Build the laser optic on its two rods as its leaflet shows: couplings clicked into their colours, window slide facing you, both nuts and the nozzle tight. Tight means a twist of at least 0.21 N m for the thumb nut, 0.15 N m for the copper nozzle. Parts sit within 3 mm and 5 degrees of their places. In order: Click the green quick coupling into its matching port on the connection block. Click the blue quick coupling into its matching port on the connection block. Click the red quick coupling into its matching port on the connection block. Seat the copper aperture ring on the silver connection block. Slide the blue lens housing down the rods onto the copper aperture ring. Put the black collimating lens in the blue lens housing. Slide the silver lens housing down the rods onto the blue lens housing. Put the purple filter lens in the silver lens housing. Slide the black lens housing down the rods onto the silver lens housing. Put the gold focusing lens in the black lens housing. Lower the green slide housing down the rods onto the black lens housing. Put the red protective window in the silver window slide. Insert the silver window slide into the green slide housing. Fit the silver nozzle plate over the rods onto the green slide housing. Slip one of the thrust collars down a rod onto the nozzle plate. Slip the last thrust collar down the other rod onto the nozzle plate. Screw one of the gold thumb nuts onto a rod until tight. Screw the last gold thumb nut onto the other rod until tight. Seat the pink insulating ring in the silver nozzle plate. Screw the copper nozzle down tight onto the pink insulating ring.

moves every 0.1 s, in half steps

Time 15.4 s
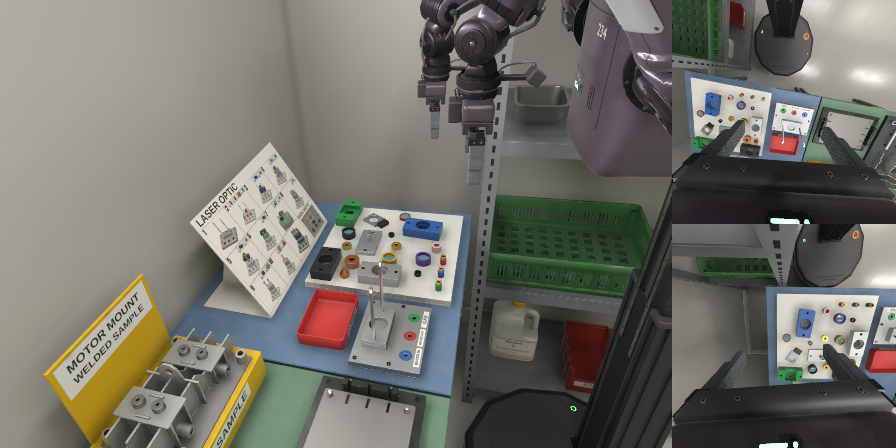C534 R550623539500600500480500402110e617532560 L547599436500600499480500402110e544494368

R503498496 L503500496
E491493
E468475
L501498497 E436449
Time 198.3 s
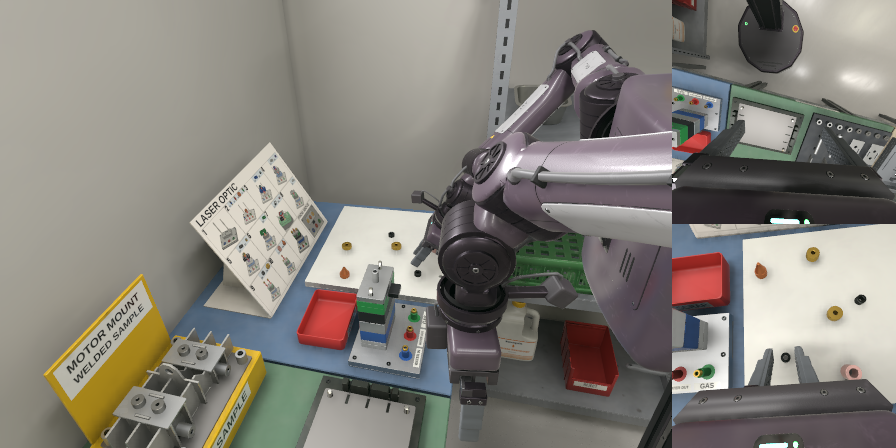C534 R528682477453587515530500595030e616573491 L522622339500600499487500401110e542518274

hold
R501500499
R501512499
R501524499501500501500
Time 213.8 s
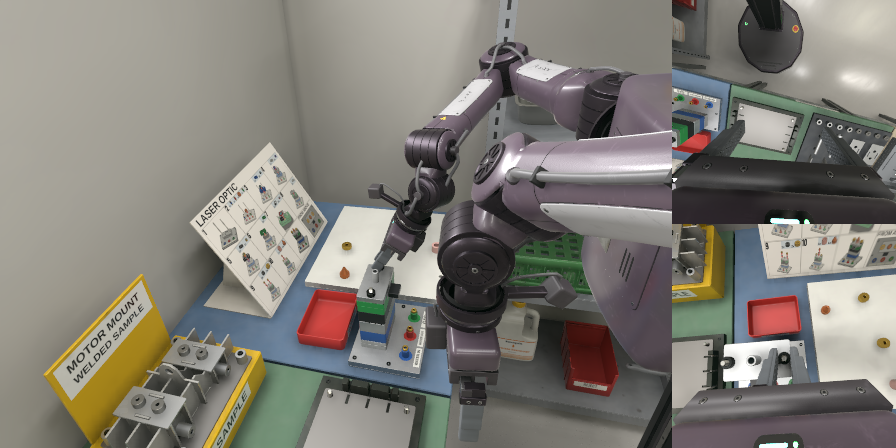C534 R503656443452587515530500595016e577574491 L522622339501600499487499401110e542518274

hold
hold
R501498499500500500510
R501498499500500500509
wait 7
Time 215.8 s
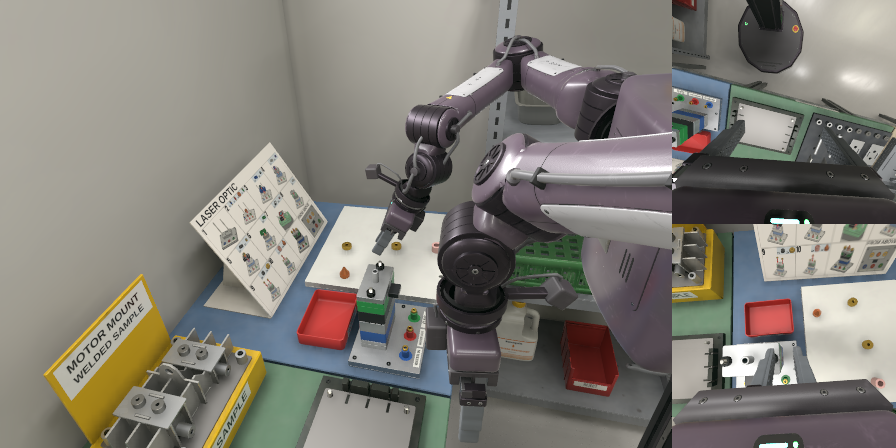C534 R504648450456589513528500596025e584572493 L522622339501600500487500401110e542518274

R521508571497492486500
R523518584495490482500
R523532587495490482500
R524546583496490480500
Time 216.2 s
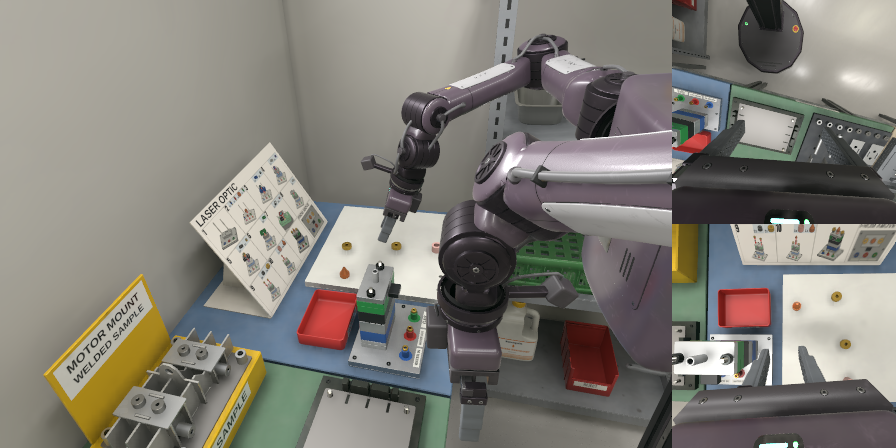C534 R509654468468594507521500598040e596573494 L522622339500600499487500401110e542518274

R525556578496490480500
R522560576496490480500
R524560574498490482500
R525558576498490482500
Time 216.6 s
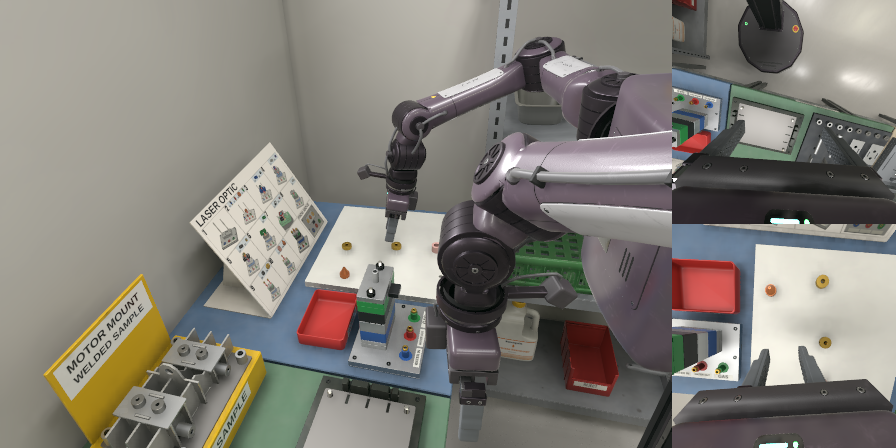C534 R513666483480598503514500599040e596574494 L522622339501600499487500401110e542518274

R525558576499492480500
R524558574499492480500e455504499
R521550566499492483500e452504496
R513538556501492487500
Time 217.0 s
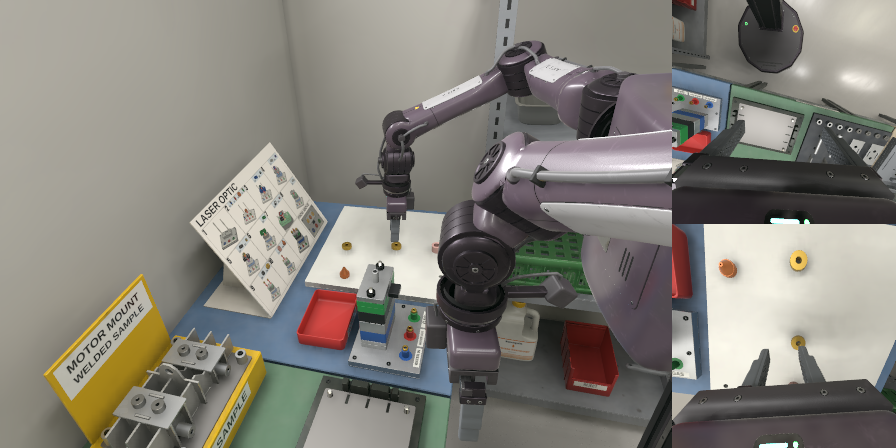C534 R518679500494600500507500600040e588575493 L522622339500600499487499401110e542518274

R514530538501494490500
R509518522500496494500
R507506510
hold
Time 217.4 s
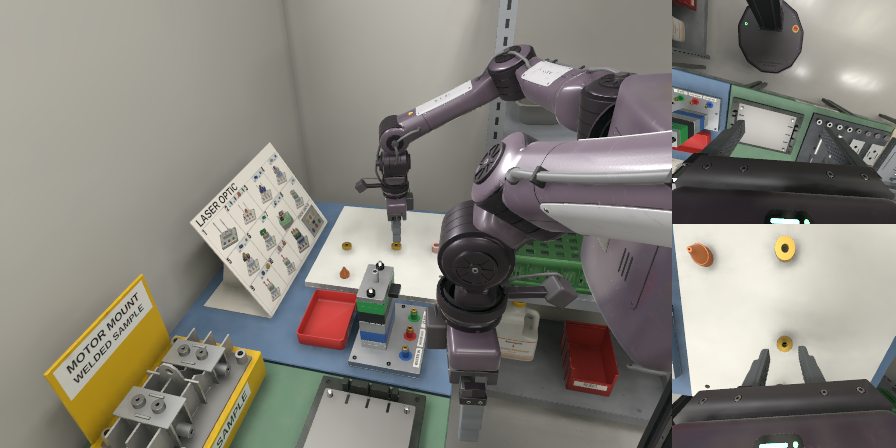C534 R520684506500600500504500600040e583577493 L522622339500600499487499401110e542518273

hold
hold
R499512499
R499526499501502499500
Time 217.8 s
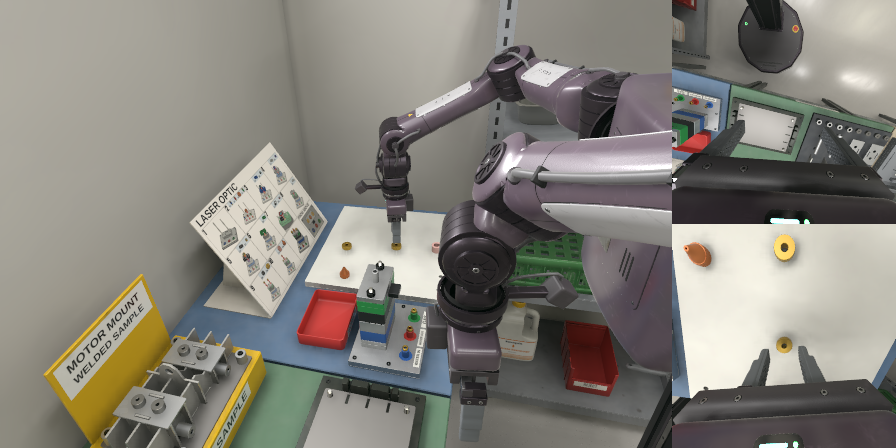C534 R520686506500600500504500600040e583577493 L522622339500600499487500401110e542518274

R501534499
R501536499
R503530497
R503520497
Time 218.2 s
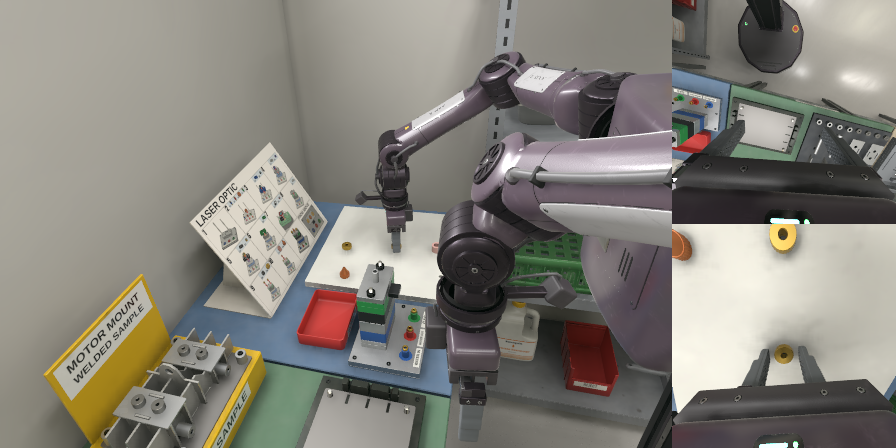C534 R520693506501600500505500600040e579580492 L522622339501600499487499401110e542518274

R503510497
hold
hold
R501498499500500500460
hold
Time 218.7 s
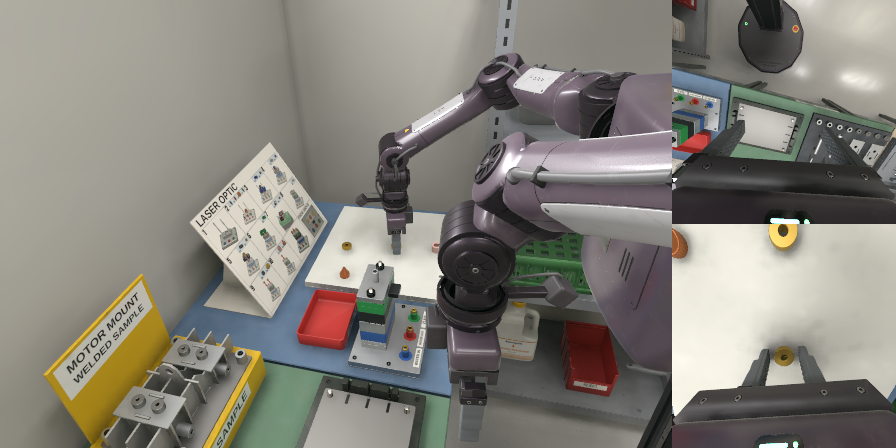C534 R520694506500600500505500600040e578580491 L522622339500600499487500401110e542518274

hold
hold
hold
hold
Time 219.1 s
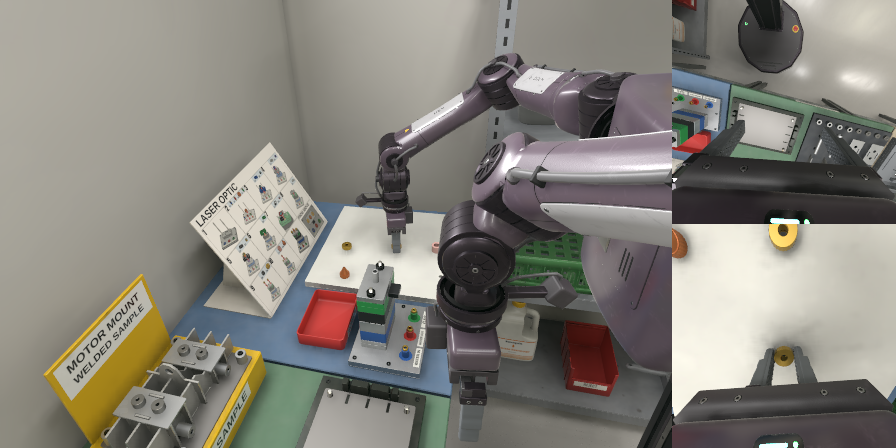C534 R520694506500600500505500600027e578580491 L522622339500600499487499401110e542518274

hold
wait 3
R503478497
R501458496
R500444492500498500500
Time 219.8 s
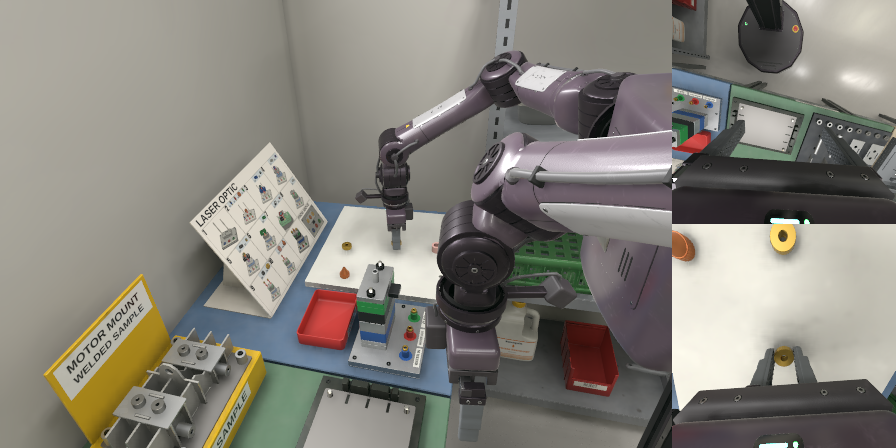C534 R519690506500600500505500600026e580579492 L522622339501600499487499401110e542518274

R500440486500494500500
R493444472500488500500
R490452455500482500500
R486454435500476500500
